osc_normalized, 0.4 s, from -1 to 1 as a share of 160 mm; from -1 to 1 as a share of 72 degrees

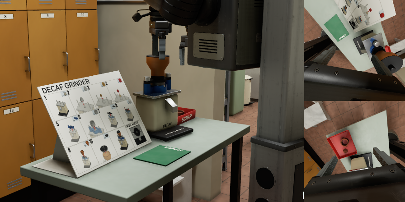R 553 -274 261, 0 0 -100, -99 -17 0, 110. L 409 50 336, 1 -1 -100, 88 -47 1, 110. Base. Camera -814 1095 510, 75 -62 -21, -64 -77 0

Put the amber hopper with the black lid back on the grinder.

[0.000, 0.000, 0.000, 0.000, 0.000, 0.000, -0.99, -0.272, 0.226, -0.363, 0.003, 0.001, 0.000, -1.00, 0.000, 0.000, 0.000]
